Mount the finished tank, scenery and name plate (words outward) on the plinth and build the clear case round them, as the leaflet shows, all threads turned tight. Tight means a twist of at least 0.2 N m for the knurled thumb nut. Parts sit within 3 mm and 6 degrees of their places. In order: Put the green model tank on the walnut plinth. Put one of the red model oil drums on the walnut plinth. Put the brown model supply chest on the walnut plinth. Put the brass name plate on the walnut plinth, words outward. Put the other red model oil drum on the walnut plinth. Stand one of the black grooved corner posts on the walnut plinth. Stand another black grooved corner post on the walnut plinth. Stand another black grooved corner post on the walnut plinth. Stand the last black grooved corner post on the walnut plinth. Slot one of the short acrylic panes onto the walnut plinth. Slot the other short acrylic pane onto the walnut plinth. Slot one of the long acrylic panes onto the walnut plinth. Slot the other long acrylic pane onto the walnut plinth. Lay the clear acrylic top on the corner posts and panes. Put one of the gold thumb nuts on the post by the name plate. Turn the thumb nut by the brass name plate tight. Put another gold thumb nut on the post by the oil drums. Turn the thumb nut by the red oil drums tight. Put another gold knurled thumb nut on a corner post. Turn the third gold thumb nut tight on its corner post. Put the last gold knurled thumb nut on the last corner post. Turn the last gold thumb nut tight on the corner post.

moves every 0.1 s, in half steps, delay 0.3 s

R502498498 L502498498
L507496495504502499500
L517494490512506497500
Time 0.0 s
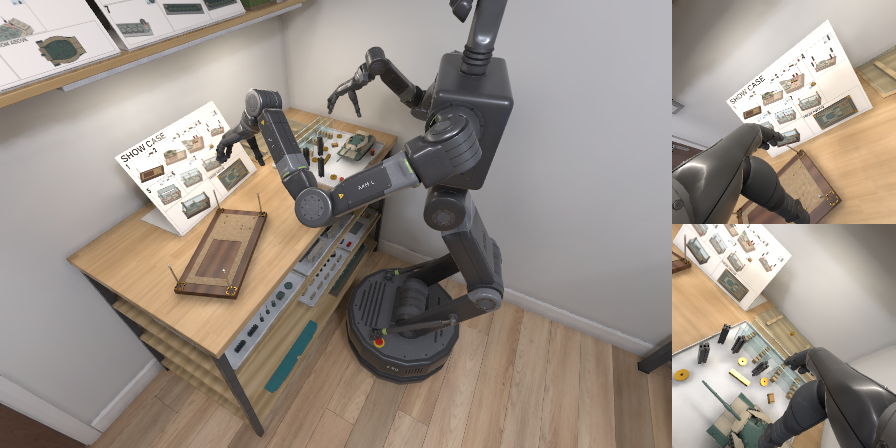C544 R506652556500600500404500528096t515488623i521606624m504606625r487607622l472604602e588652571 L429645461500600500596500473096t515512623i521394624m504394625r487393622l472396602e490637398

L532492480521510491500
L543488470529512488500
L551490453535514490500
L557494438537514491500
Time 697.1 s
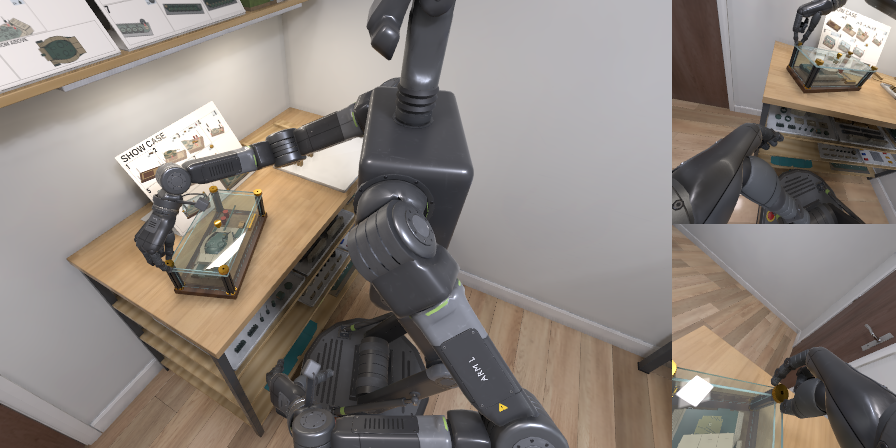C544 R392672383497600497456496410001t501534625i530557625m506545569r490542562l479541556e464629452 L483690323531566569595479478096t515512623i521394624m504394625r487393622l472396602e567639281

Rt513512497i493490495
Rt513513496i493490495
Rt513515495i494489495
Rt512516494i495487495
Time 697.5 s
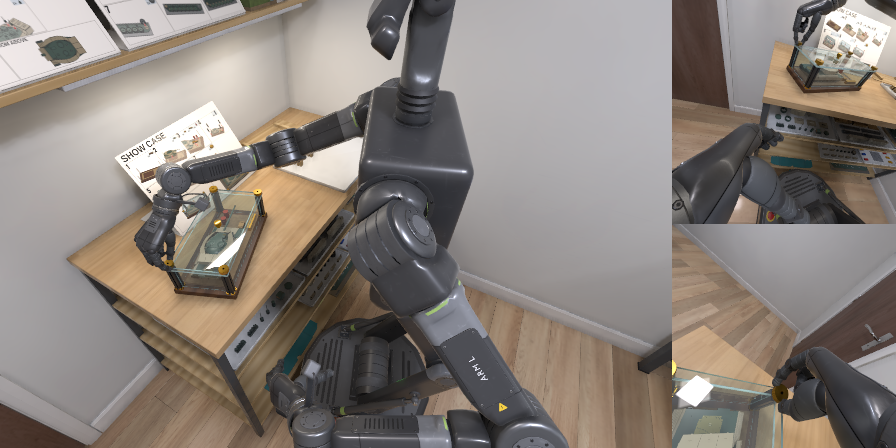C544 R392672383497600497456496410004t504532625i527559625m506545569r490542562l479541556e464629452 L483690323531566569595479478096t515512623i521394624m504394625r487393622l472396602e567639281

Rt511517494i496486495
hold
Rt503500500i498502500
Rt501497500i499505500
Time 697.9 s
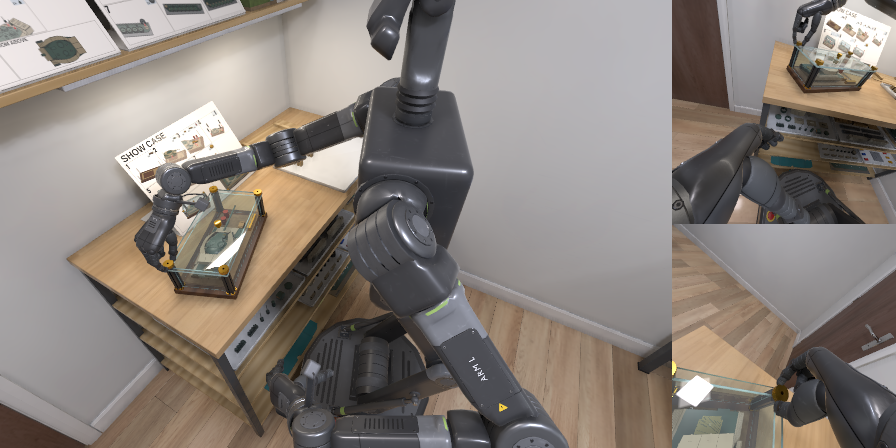C544 R392672382497600497456496410009t511529625i520563625m506545569r490542562l479541556e464629452 L483690323531566569595479478096t515512623i521394624m504394625r487393622l472396602e567639281

Rt500496500
Rt496498500i504503500
Rt489501500i511499500
Rt484506500i515495500
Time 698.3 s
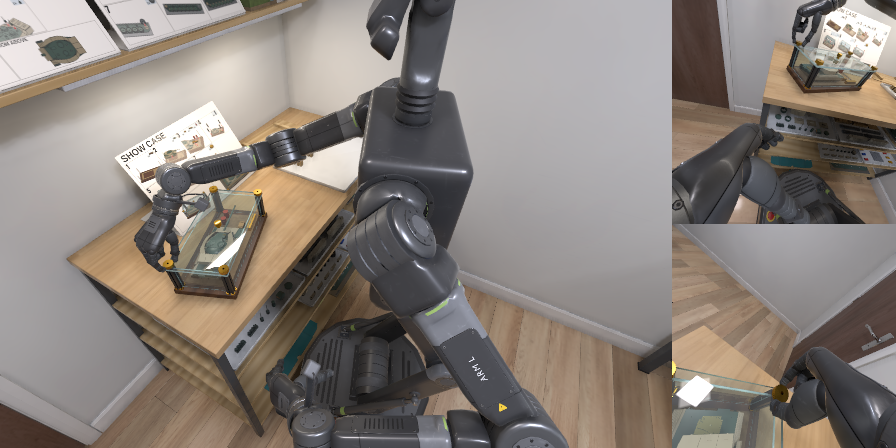C544 R392672382497600497456496410013t516527625i515566626m506545569r490542562l479541556e464629452 L483690323531566569595479478096t515512623i521394624m504394625r487393622l472396602e567639281

Rt486508499i513493499
Rt494509499i505492499
Rt505512499i497489498
Rt511515498i492485496
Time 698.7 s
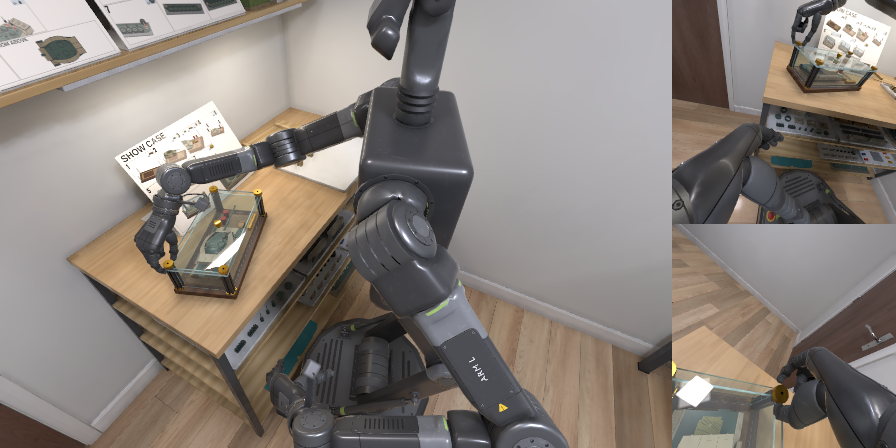C544 R392672382497600497456496410014t506527625i525567626m506545569r490542562l479541556e464629452 L483690323531566569595479478096t515512623i521394624m504394625r487393622l472396602e567639281

Rt514510499i493489497
hold
Rt514510498i495490496
Rt513512497i494490495
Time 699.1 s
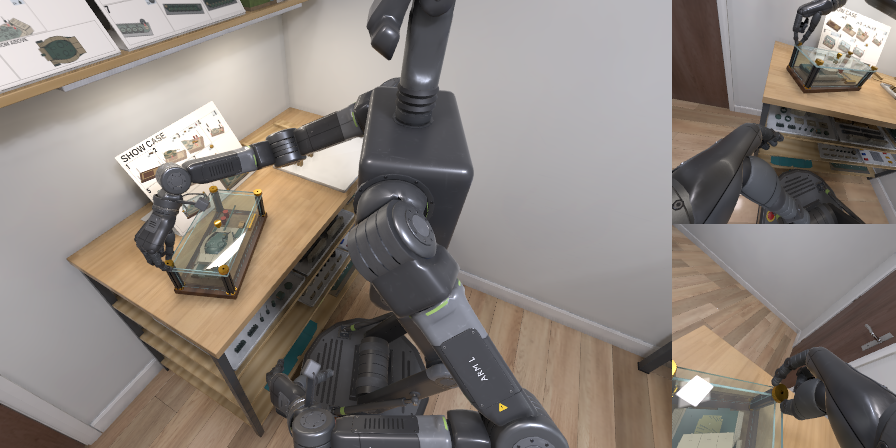C544 R392672383497600497456496410001t501535624i529558625m506545569r490542562l479541556e464629452 L483690323531566569595479478096t515512623i521394624m504394625r487393622l472396602e567639281

Rt514513496
Ri494489495
Rt513515495i495488495
Ri495487495
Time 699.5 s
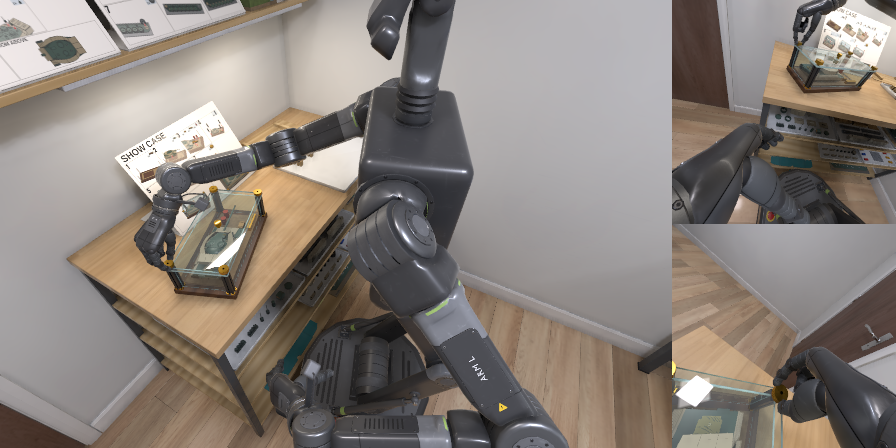C544 R391672383497600497456496410005t505532625i526560625m506545569r490542562l479541556e464629452 L483690323531566569595479478096t515512623i521394624m504394625r487393622l472396602e567639281

Rt511517494
Rt504501499i496501500
Rt503498499i498503500
Rt502496500i499505500
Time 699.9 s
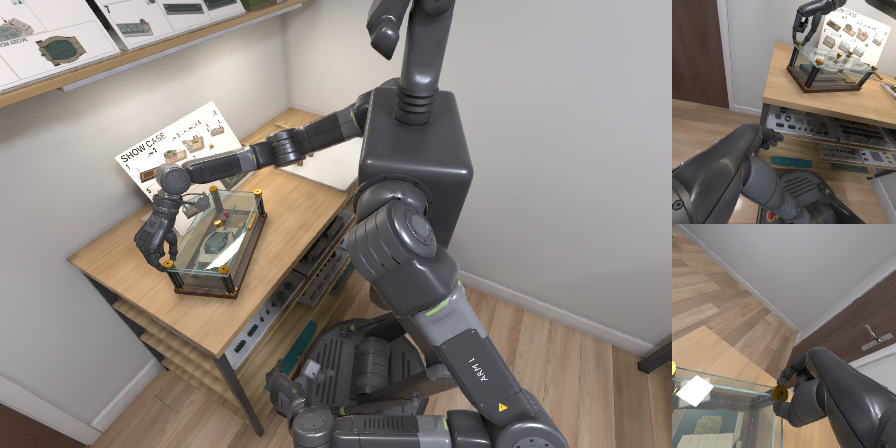C544 R391672382497600497456496410010t512529625i519564625m506545569r490542562l479541556e464629452 L483690323531566569595479478096t515512623i521394624m504394625r487393622l472396602e567639281

Rt499497500i502504500
Rt492499500i508501500
Rt485504500i513497500
Rt484508500i514493500
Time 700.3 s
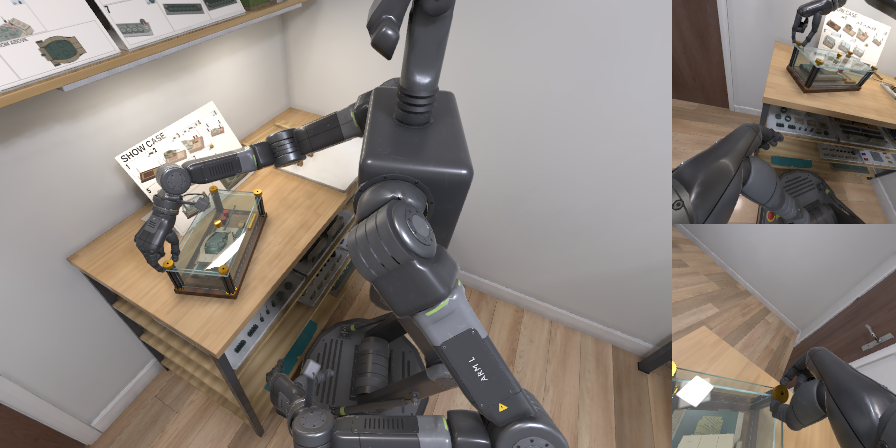C544 R392672382497600497456496410014t517527624i515567625m506545569r490542562l479541556e464629452 L483690323531566569595479478096t515512623i521394624m504394625r487393622l472396602e567639281

Rt491509500i509492500
Rt501511499i501490498
Rt509514498i493486496
Rt512515497i492485495
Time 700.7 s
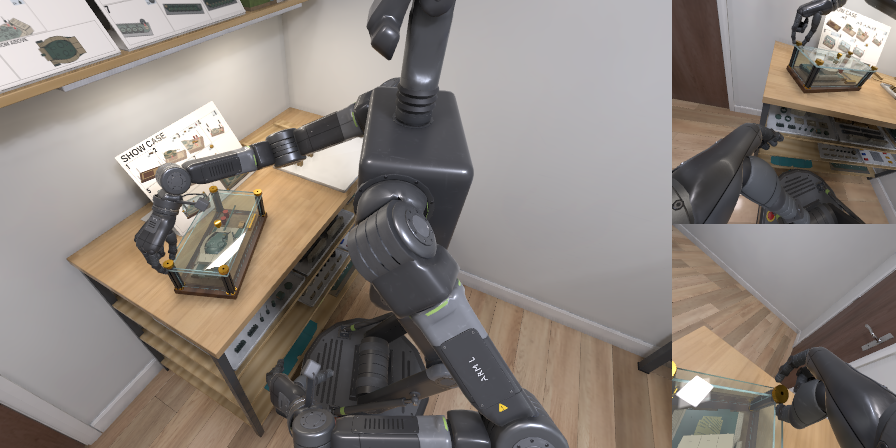C544 R392672382497600497456496410012t503528625i528566625m506545569r490542562l479541556e464629452 L483690323531566569595479478096t515512623i521394624m504394625r487393622l472396602e567639281

Rt513510499i494490497
Rt513509499i494491497
Rt513510498i493491496
Rt513512496
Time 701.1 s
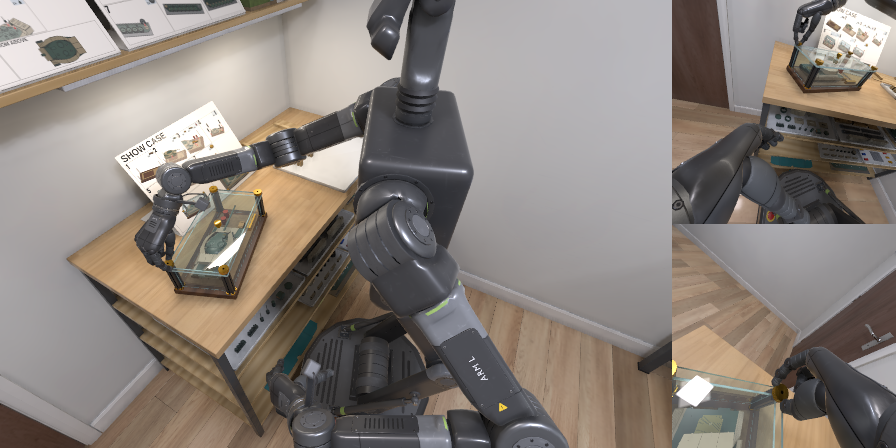C544 R392672383497600497456496410001t502535624i529557625m506545569r490542562l479541556e464629452 L483690323531566569595479478096t515512623i521394624m504394625r487393622l472396602e567639281

Rt513514495i494490495
Rt513515495i494489495
Rt512516495i495487495
Rt511517494i497486495
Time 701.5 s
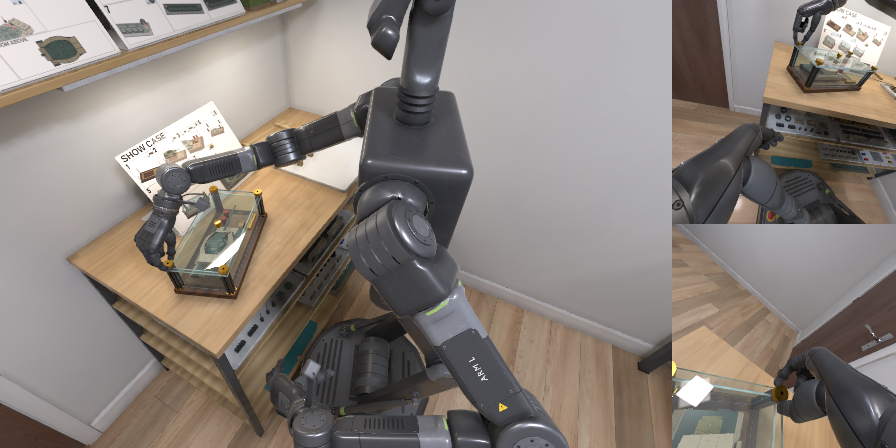C544 R392672382497600497456496410007t507530625i524561625m506545569r490542562l479541556e464629452 L483690323531566569595479478096t515512623i521394624m504394625r487393622l472396602e567639281

hold
Rt503499500i498502500
Rt501496500i499505500
Rt499496500
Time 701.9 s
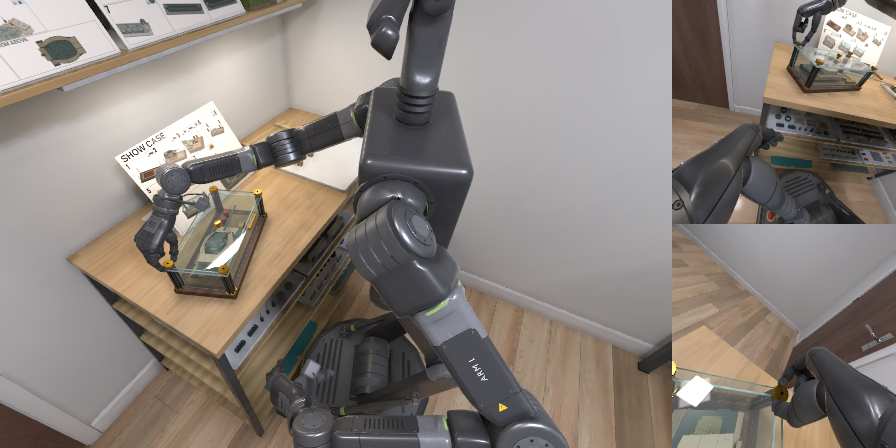C544 R391672382497600497456496410010t514529625i517564625m506545569r490542562l479541556e464629452 L483690323531566569595479478096t515512623i521394624m504394625r487393622l472396602e567639281

R500500502t494498500i505503500
Rt487502500i511499500
Rt484506500i515494500
Rt487509500i511492500
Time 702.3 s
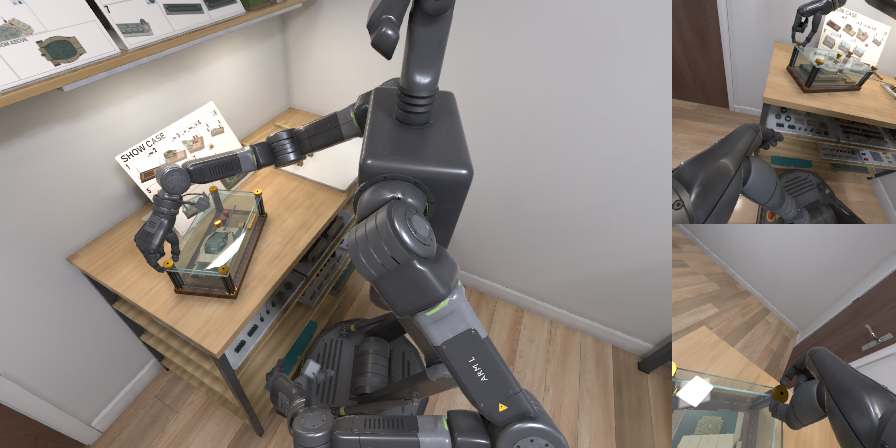C544 R392672382497600497456496410015t517526625i515568625m506545569r490542562l479541556e464629452 L483690323531566569595479478096t515512623i521394624m504394625r487393622l472396602e567639281

Rt497510499i504491499
Rt507513498i496488497
Rt512515498i492485496
Rt514510499i494490497
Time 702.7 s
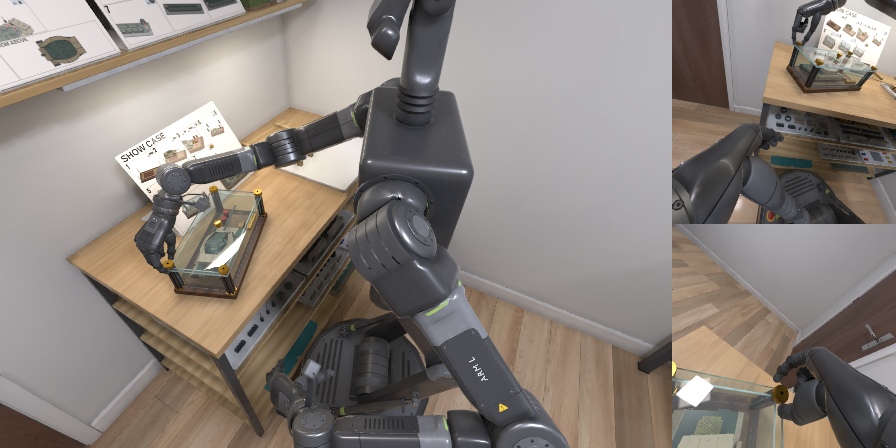C544 R392672382497600497456496410009t501530625i530564626m506545569r490542562l479541556e464629452 L483690323531566569595479478096t515512623i521394624m504394625r487393622l472396602e567639281

Ri494490497
Rt514510498i494491496
Rt513512497i493490495
Rt514513496
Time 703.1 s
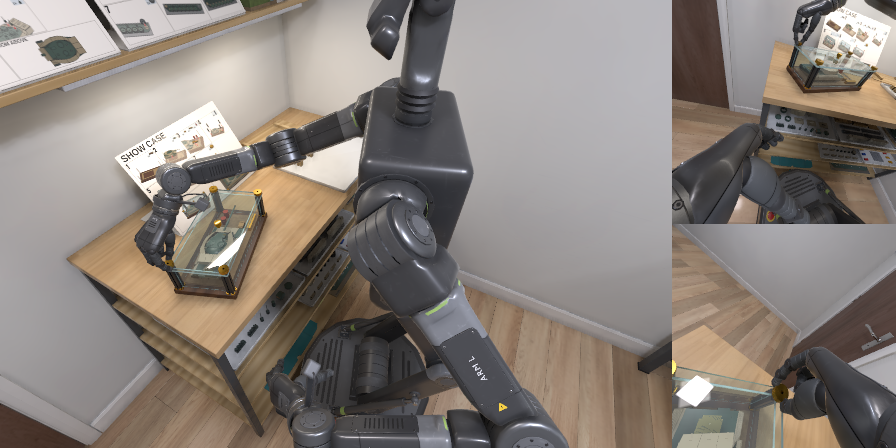C544 R391672383497600497456496410002t502534625i528558625m506545569r490542562l479541556e464629452 L483690323531566569595479478096t515512623i521394624m504394625r487393622l472396602e567639281

Rt513515495i494489495
Rt513516495i495488495
Rt512517495i495487495
Rt511517494
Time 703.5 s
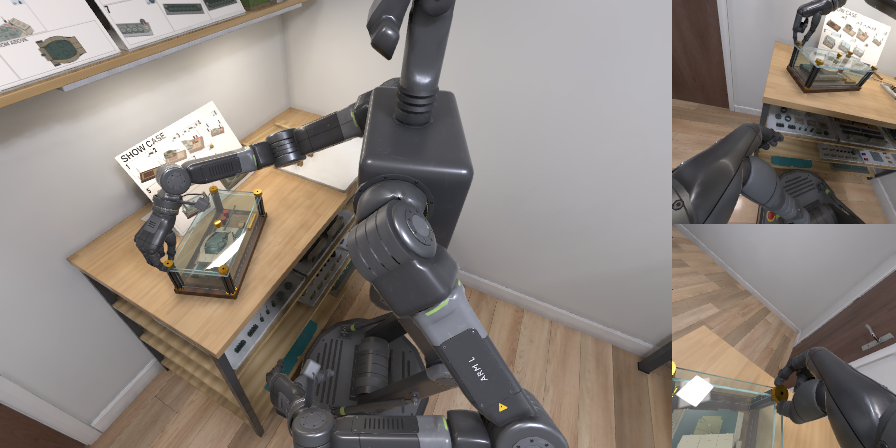C544 R391672382497600497456496410007t506530625i524561625m506545569r490542562l479541556e464629452 L483690323531566569595479478096t515512623i521394624m504394625r487393622l472396602e567639281

Rt505500500i497501500
Rt504497499i499504500
Rt502496500i499505500
Rt498498499i503503499
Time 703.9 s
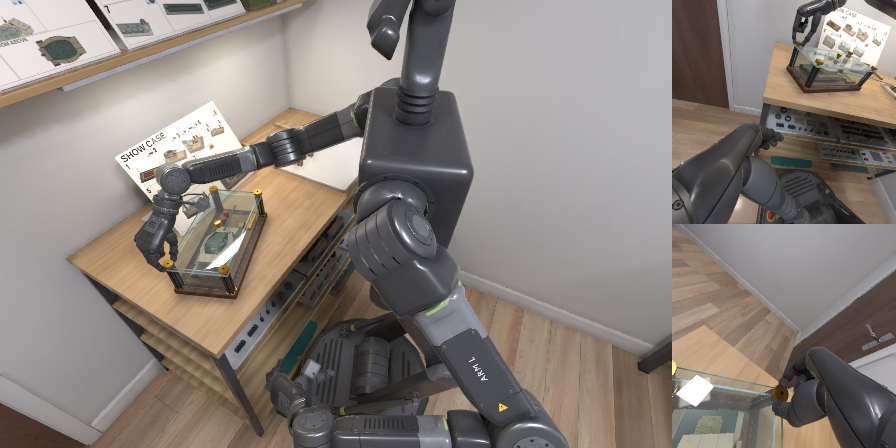C544 R392672382497600497456496410010t514529625i516564625m506545569r490542562l479541556e464629451 L483690323531566569595479478096t515512623i521394624m504394625r487393622l472396602e567639281

Rt490500500i509500500
Rt485505500i515496500
Rt485508500i514493500
Rt492509500i507492500
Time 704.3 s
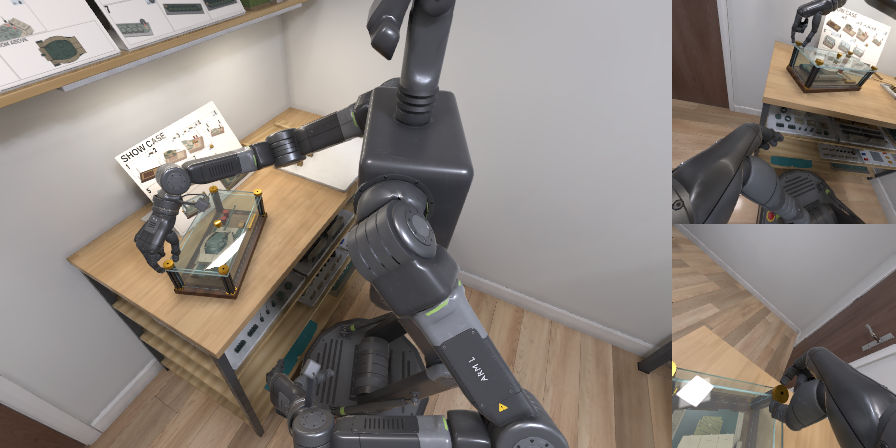C544 R392672382497600497456496410016t516526624i515569625m506545569r490542562l479541556e464629451 L483690323531566569595479478096t515512623i521394624m504394625r487393622l472396602e567639281

Rt502511499i498489498
Rt511514498i493486496
Rt512515497i492486495
Rt513510499i494490497
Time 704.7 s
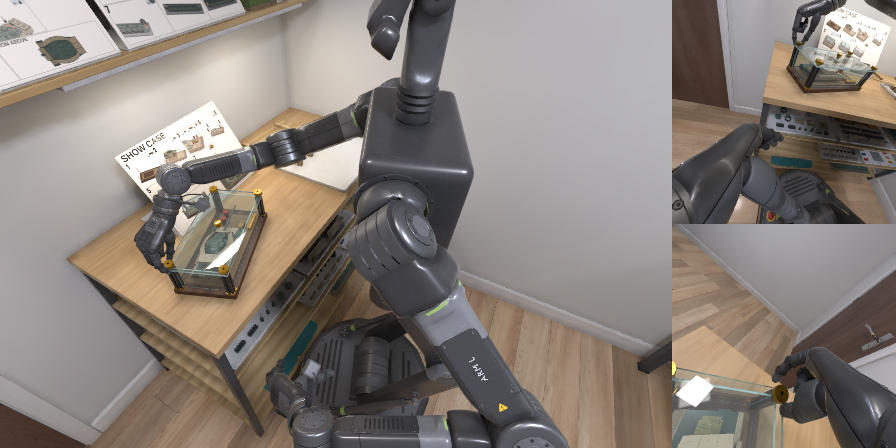C544 R392672382497600497456496410005t499533625i531561625m506545569r490542562l479541556e464629452 L483690323531566569595479478096t515512623i521394624m504394625r487393622l472396602e567639281

Rt514509499
Rt514510498i494490496
Rt514512496i493490495
Rt514513496
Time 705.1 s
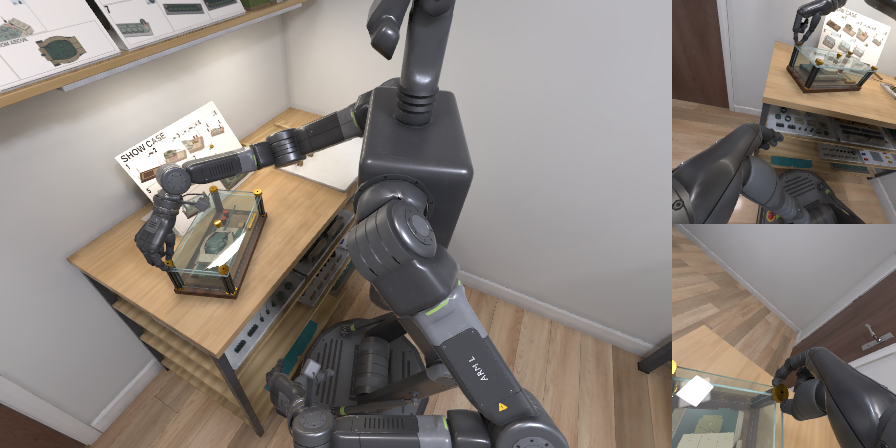C544 R392672383497600497456496410001t501535624i528558625m506545569r490542562l479541556e464629452 L483690323531566569595479478096t515512623i521394624m504394625r487393622l472396602e567639281

Rt514515495i494488495
hold
Rt512517494i497486495
hold
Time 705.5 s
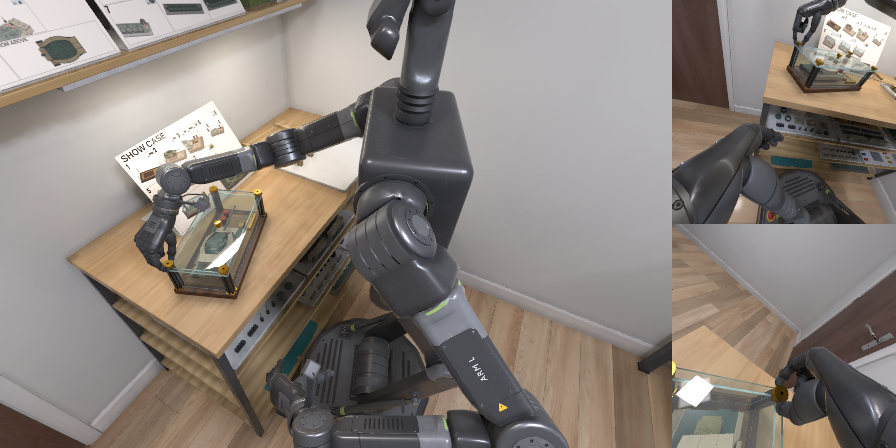C544 R391672382497600497456496410008t507530625i522562625m506545569r490542562l479541556e464629451 L483690323531566569595479478096t515512623i521394624m504394625r487393622l472396602e567639281

Rt504499500i497503500
Rt502496500i498505500
Rt500496500i500505500
Rt494499500i507502500
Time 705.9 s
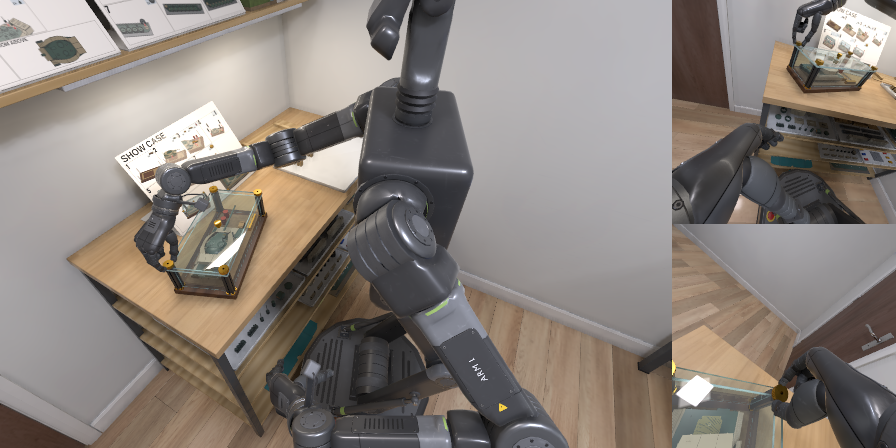C544 R391672382497600497456496410010t515529625i516564626m506545569r490542562l479541556e464629451 L483690323531566569595479478096t515512623i521394624m504394625r487393622l472396602e567639281

Rt487503500i513498500
Rt484507500i515493500
Rt489508499i510492499
Rt498510499i501490498
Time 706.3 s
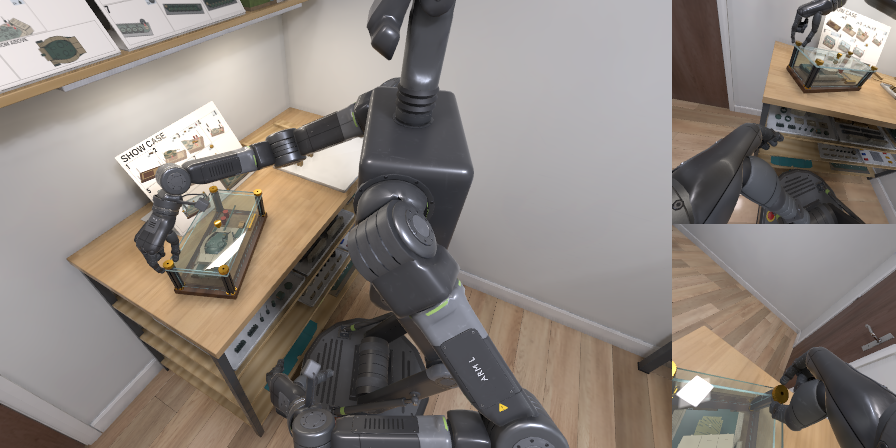C544 R392672382497600497456496410016t515525625i517569626m506545569r490542562l479541556e464629451 L483690323531566569595479478096t515512623i521394624m504394625r487393622l472396602e567639281

Rt508513499i495487497
Rt512515498i492486496
Rt514510499i494490497
hold
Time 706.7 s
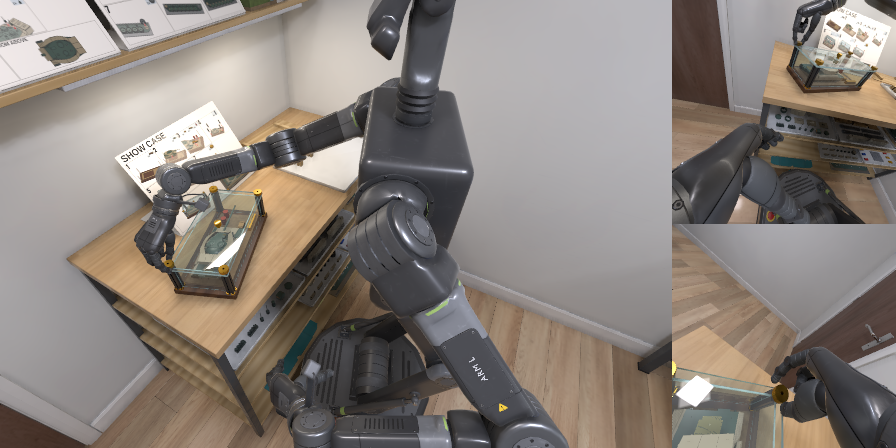C544 R392672382497600497456496410004t500533624i531560625m506545569r490542562l479541556e464629452 L483690323531566569595479478096t515512623i521394624m504394625r487393622l472396602e567639281

Rt513510498i494491496
Rt513512496i494490495
Rt513514496i493490495
Rt513515495i493489495
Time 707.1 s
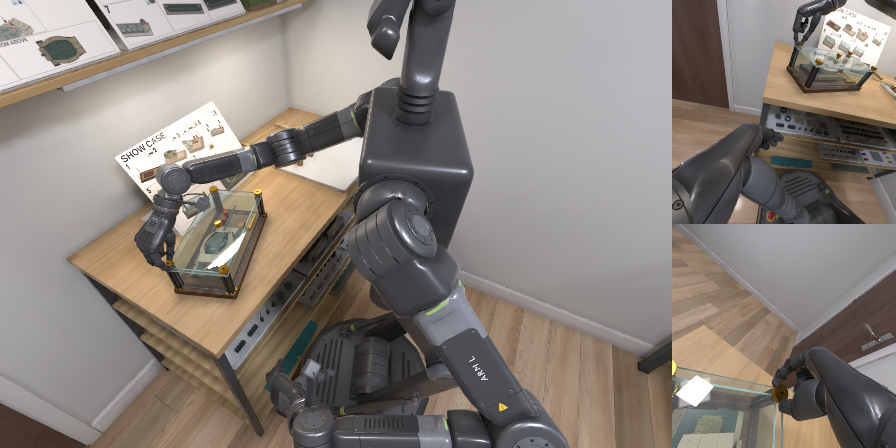C544 R391672383497600497456496410003t504533625i528558625m506545569r490542562l479541556e464629452 L483690323531566569595479478096t515512623i521394624m504394625r487393622l472396602e567639281

Rt513516495i494488495
Ri496487495
Rt510518494
Rt504500499i498502500
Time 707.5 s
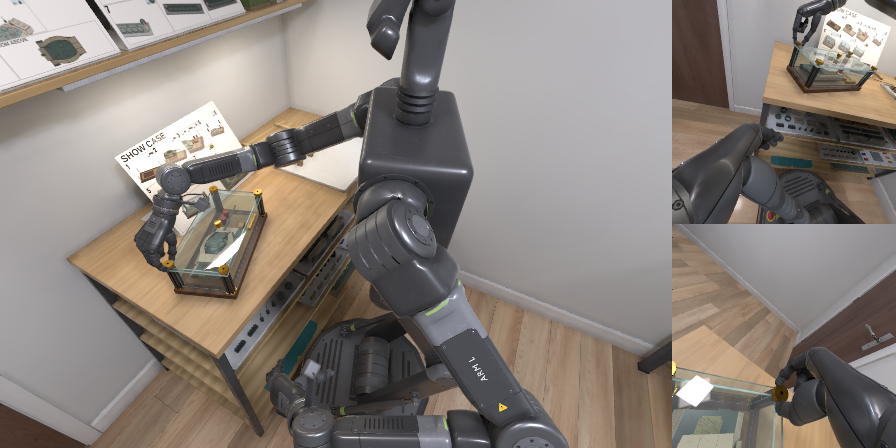C544 R392672382497600497456496410008t508530625i522562625m506545569r490542562l479541556e464629452 L483690323531566569595479478096t515512623i521394624m504394625r487393622l472396602e567639281

Rt502497499i498505500
Rt501496500i499505500
Rt496498500i504503500
Rt489501500i511499500
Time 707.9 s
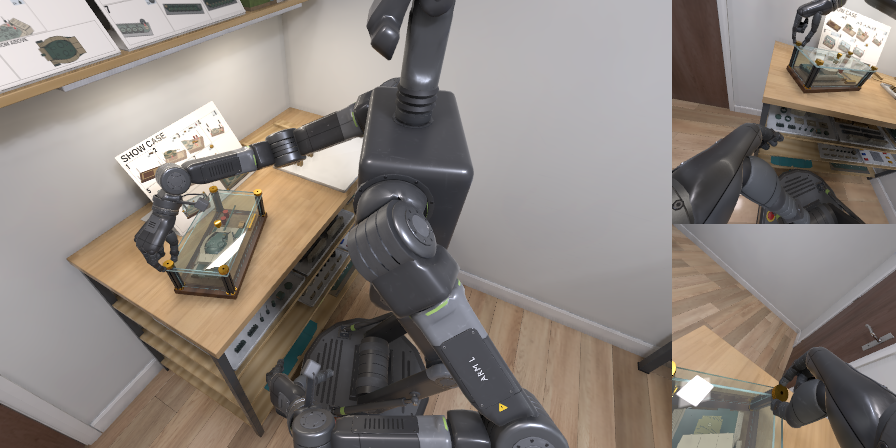C544 R391672382497600497456496410011t516529625i516565625m506545569r490542562l479541556e464629451 L483690323531566569595479478096t515512623i521394624m504394625r487393622l472396602e567639281

Rt484505500i515495500
Rt486508500i513492500
Rt495509500i505491499
Rt505512499i497488498
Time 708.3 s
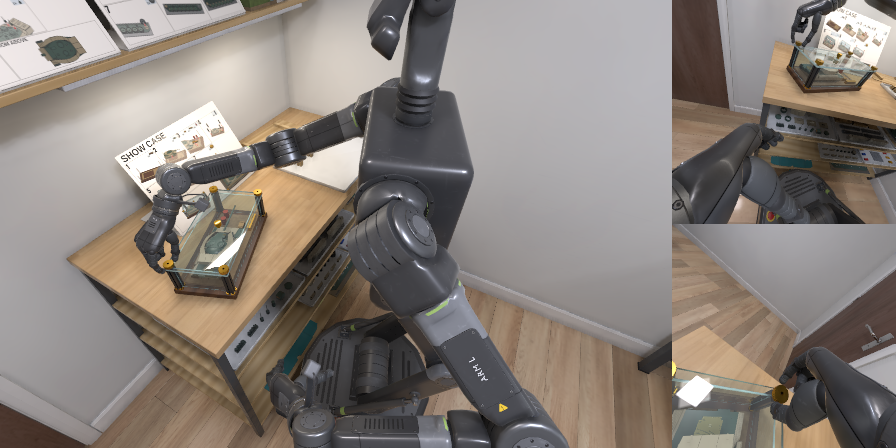C544 R392672382497600497456496410015t509526625i523568625m506545569r490542562l479541556e464629452 L483690323531566569595479478096t515512623i521394624m504394625r487393622l472396602e567639281

Rt511515498i492486496
Rt514511499
hold
Rt513510498i494491496
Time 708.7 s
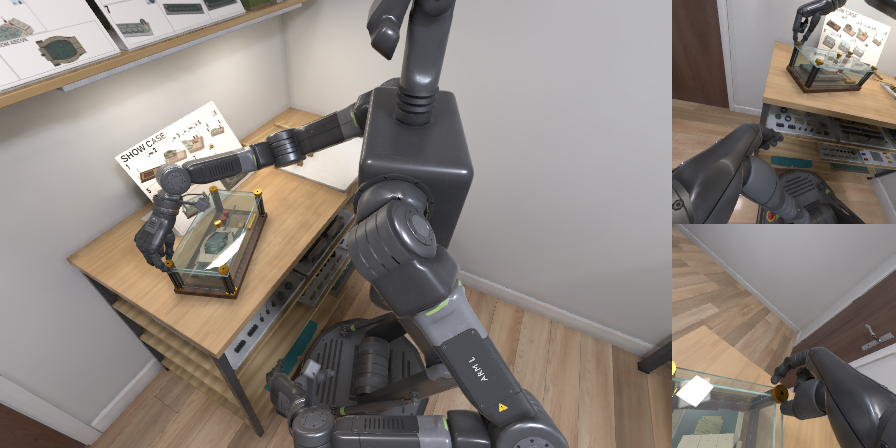C544 R391672383497600497456496410003t500534625i530558625m506545569r490542562l479541556e464629452 L483690323531566569595479478096t515512623i521394624m504394625r487393622l472396602e567639281

Rt513511497i493490496
Rt514512496i493490495
Rt514514495i494489495
Rt514515495i494488495
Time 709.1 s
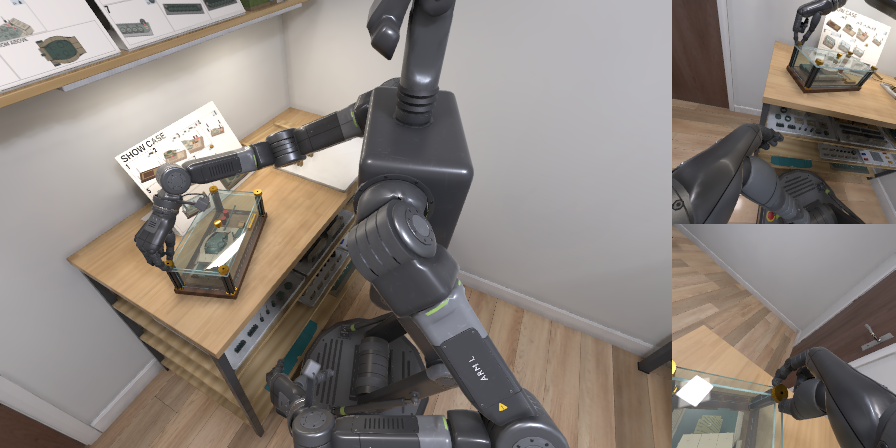C544 R391672383497600497456496410003t504533625i528558625m506545569r490542562l479541556e464629452 L483690323531566569595479478096t515512623i521394624m504394625r487393622l472396602e567639281

Rt513517495
Rt512517495i497486495
Rt508501500i497502500
Rt507498500i498504500
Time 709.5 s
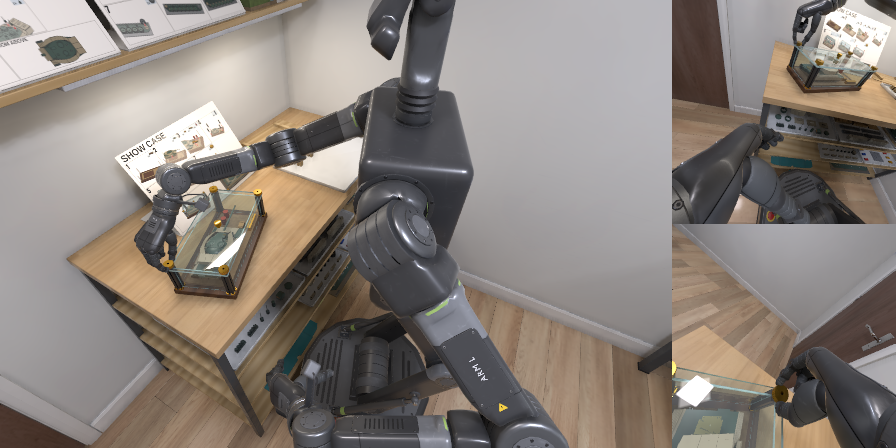C544 R392672382497600497456496410009t508530625i521562625m506545569r490542562l479541556e464629451 L483690323531566569595479478096t515512623i521394624m504394625r487393622l472396602e567639281

Rt506496500i498506500
Rt500497500i501504500
Rt492499500i508501500
Rt485504500i513496500
